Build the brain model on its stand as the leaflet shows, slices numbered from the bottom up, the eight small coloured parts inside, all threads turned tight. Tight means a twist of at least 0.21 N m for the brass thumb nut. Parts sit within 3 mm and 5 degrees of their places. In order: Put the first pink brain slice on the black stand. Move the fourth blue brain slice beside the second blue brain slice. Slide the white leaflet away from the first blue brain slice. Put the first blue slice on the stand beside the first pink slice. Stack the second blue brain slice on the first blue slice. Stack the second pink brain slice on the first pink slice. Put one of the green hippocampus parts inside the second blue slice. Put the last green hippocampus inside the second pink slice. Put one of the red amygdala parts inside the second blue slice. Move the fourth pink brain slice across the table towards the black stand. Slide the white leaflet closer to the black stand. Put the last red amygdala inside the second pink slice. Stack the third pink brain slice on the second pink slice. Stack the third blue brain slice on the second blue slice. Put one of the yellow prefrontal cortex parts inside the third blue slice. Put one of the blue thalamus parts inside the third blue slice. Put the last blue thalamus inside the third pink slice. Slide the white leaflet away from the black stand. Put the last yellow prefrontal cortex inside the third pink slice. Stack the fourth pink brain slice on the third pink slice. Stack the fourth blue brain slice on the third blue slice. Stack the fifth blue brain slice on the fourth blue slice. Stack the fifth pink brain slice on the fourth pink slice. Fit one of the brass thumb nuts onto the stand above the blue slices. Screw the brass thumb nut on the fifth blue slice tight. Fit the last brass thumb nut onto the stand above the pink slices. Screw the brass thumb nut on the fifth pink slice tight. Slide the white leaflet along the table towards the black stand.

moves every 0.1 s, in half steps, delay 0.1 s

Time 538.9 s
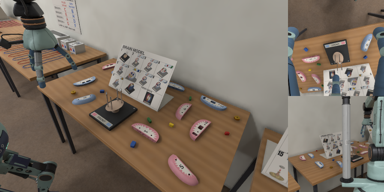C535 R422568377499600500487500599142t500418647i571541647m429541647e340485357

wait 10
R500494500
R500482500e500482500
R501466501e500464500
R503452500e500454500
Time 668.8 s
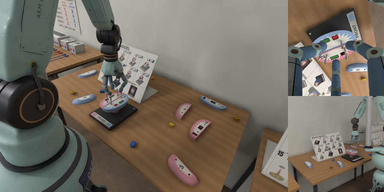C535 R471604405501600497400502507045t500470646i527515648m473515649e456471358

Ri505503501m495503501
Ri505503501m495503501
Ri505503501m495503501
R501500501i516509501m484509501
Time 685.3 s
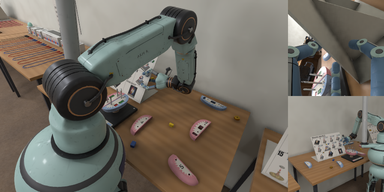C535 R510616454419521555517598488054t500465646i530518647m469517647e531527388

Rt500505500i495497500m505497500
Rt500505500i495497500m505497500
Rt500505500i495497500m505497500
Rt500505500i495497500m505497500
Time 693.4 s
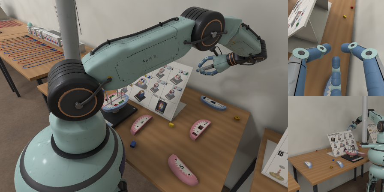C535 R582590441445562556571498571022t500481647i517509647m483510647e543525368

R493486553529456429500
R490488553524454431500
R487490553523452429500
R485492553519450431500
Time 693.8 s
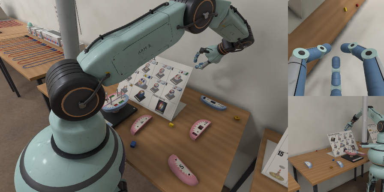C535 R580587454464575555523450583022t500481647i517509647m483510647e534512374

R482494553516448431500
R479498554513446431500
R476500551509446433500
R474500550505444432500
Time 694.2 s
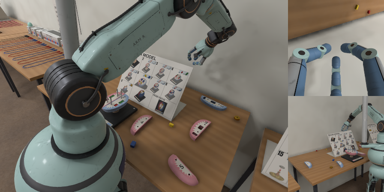C535 R577587464480582554470443576022t500481647i517509647m483510647e528506378

R473502551501442433500
R470506551496442435500
R467510551494444435500
R466512550491444435500
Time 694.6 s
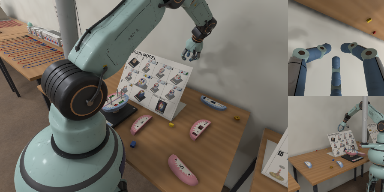C535 R571589476503587549415476547022t500481647i517509647m483510647e517500385

R463514550488444438500
R460518550484444440500
R459522549481444440500
R457526551478444440500
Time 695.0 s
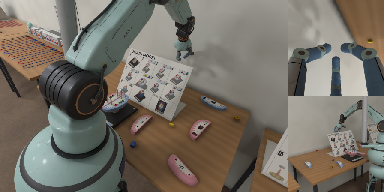C535 R563592487522586545403522506022t500481647i517509647m483510647e508500392

R457530551476448443500
R459536549473452446500
R457542548473454449500
R463550542477464460500
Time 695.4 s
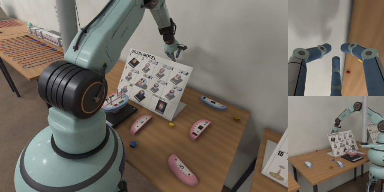C535 R555599496538583541421552468022t500481647i517509647m483510647e502504399

R471552533483474471500
R481550521489486482500
R489542512497494492500
R496526504
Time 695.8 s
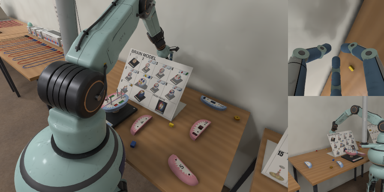C535 R550611502547579539439561449022t500481647i517509647m483510647e497514408

R500508500500500500500
hold
hold
hold
B497503500
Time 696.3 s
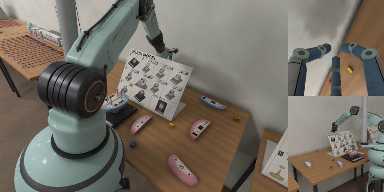C535 R550612502547579539439561449022t500481647i517509647m483510647e497515408

B492508500
B486515500
R496502504 B481521500
B476525500
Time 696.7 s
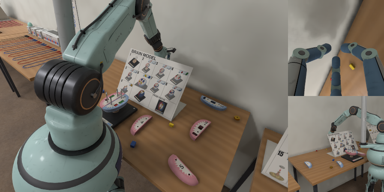C535 R544612507547579539439561449022t500481647i517509647m483510647e491515413

B473529500
B470532500
B468534500
B467535500
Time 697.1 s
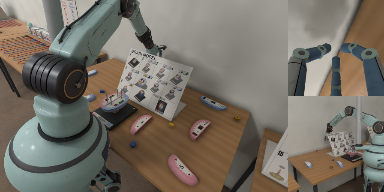C535 R529612519547579539439561449022t500481647i517509647m483510647e477515425

B467536500
B468535501
B471532501
B474528500
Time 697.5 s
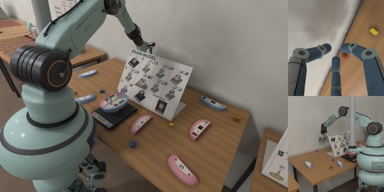C535 R513612533547579539439561449022t500481647i517509647m483510647e461515438

B477524500
B482519500
B487514500
B493508500
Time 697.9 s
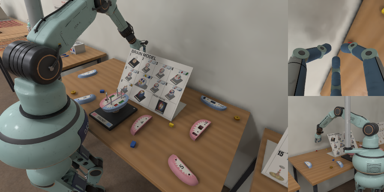C535 R504612539547579539439561449022t500481647i517509647m483510647e453515445

hold
hold
hold
hold
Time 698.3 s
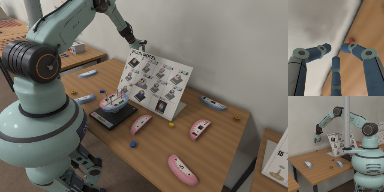C535 R504612540547579539439561449022t500481647i517509647m483510647e451515446

hold
R500518500
R503536500
R503560500
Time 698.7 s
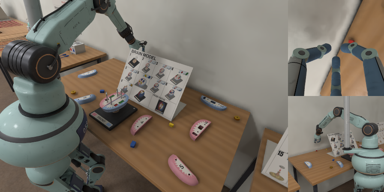C535 R504615540547579539439561449022t500481647i517509647m483510647e451517447

R501574501
R501578501
R501570501
R503556500
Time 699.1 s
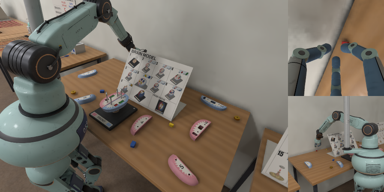C535 R504629541547579539439561449022t500481647i517509647m483510647e452526450

R501540501
R500520500
hold
hold
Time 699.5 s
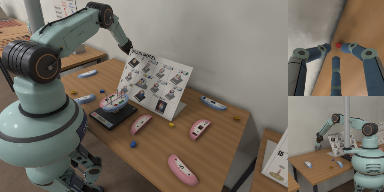C535 R504637541547579539439561449022t500481647i517509647m483510647e453532452

hold
R500488500t500499500i501501500m499500500
R500480500
R500484500
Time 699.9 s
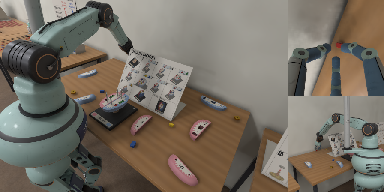C535 R504635541547579539439561449023t500480647i517510647m483510647e453531452

hold
hold
hold
B497502500
B486507500
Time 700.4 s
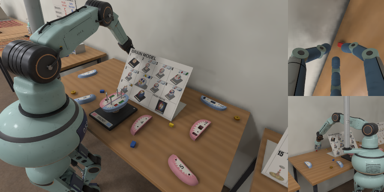C535 R504634541547579539439561449024t500480647i518510647m482510647e453530451

B472515500
R492498503 B461521500
B458523500
B463520500
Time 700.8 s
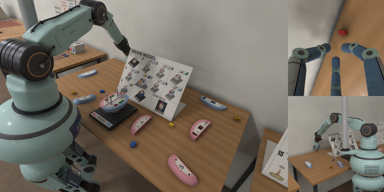C535 R493634545547579539439561449024t500480647i518510647m482510647e442530455

B475513500
B490505500
hold
hold
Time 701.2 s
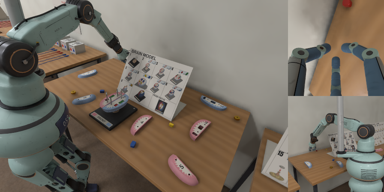C535 R480633550547579539439561449024t500480647i518510647m482510647e430530460

hold
hold
hold
hold
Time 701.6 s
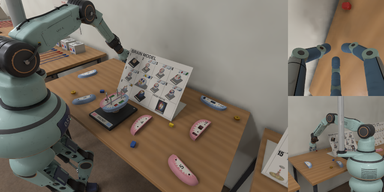C535 R481634549547579539439561449024t500480647i518510647m482510647e430530460

hold
hold
R501500499
R517496493500498500500
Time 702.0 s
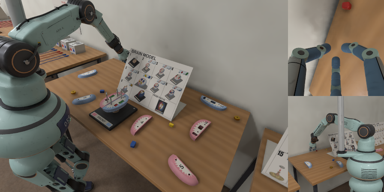C535 R482634549547579539439561449024t500480647i518510647m482510647e430530460

R536492484500496500500
R558490474500492500500
R573490466500490500500
R576498466500490500500
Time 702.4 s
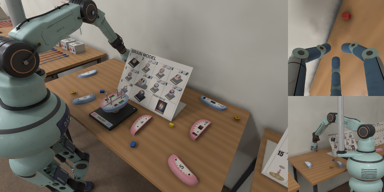C535 R489632546546579541441561447024t500480647i518510647m482510647e435529457

R566510471500492500500
R544522481500494500500
R522528490
R508520497
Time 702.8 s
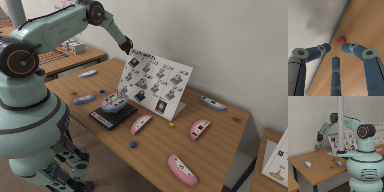C535 R503635540543579543444561444024t500480647i518510647m482510647e444531453

hold
hold
hold
R509510511500502500500
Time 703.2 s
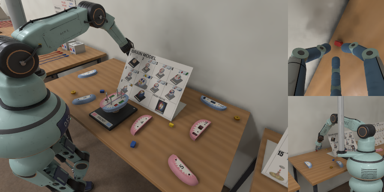C535 R503637540543579544444561444024t500480647i518510647m482510647e444532453

R518520522500504500500
R523528526500504500500
R521528524500504500500
R514528515
